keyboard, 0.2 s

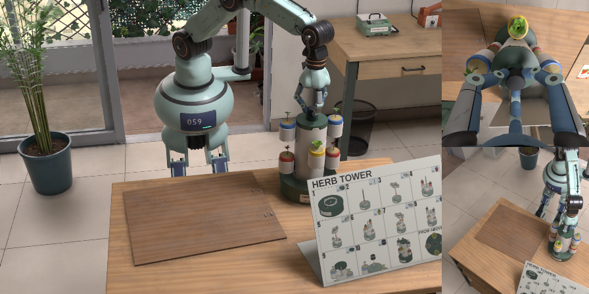R 272 828 1576, 0 100 0, 95 0 -31, 26, tips 0 -20 146, 19 10 146, -18 11 146. Base. Camera 1142, -1 52 85, 100 2 0

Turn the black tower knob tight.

> e21 x15
